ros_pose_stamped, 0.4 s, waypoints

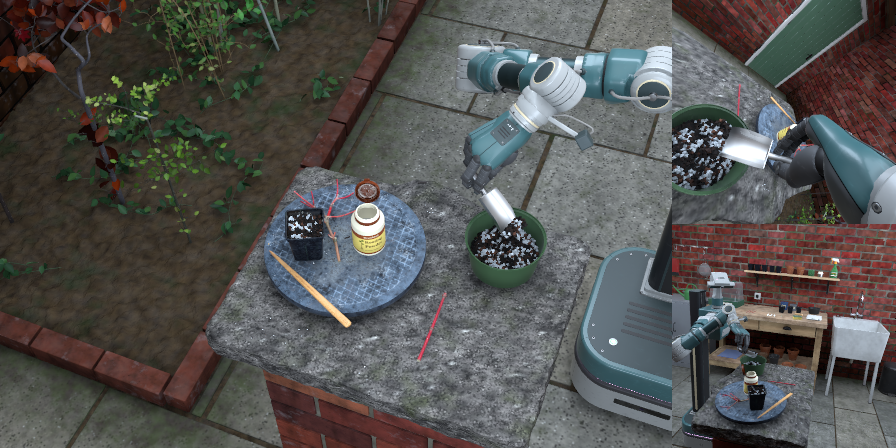R 387 -411 152, 7 -30 -95, 87 -45 21, 5, tips 15 35 124, 24 55 126, 6 57 125, -10 43 56, -22 42 51. Camera 1463 -123 1416, -55 -30 -78, -40 91 -7
pose: {position: {x: 0.3865, y: -0.4105, z: 0.1523}, orientation: {x: 0.850, y: 0.502, z: -0.048, w: 0.150}}
gripper: {position: 0.0055}
thumb: {thumb_x: 0.0154, thumb_y: 0.0353, thumb_z: 0.1240}
index: {index_x: 0.0240, index_y: 0.0550, index_z: 0.1258}
middle: {middle_x: 0.0065, middle_y: 0.0565, middle_z: 0.1251}
ring: {ring_x: -0.0100, ring_y: 0.0431, ring_z: 0.0556}
little: {little_x: -0.0218, little_y: 0.0417, little_z: 0.0509}

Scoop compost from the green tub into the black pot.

pose: {position: {x: 0.3931, y: -0.4315, z: 0.1650}, orientation: {x: 0.857, y: 0.493, z: -0.042, w: 0.142}}
gripper: {position: 0.0000}
thumb: {thumb_x: 0.0185, thumb_y: 0.0520, thumb_z: 0.1184}
index: {index_x: 0.0216, index_y: 0.0447, index_z: 0.1219}
middle: {middle_x: 0.0059, middle_y: 0.0493, middle_z: 0.1214}
ring: {ring_x: -0.0102, ring_y: 0.0434, ring_z: 0.0555}
little: {little_x: -0.0213, little_y: 0.0413, little_z: 0.0518}
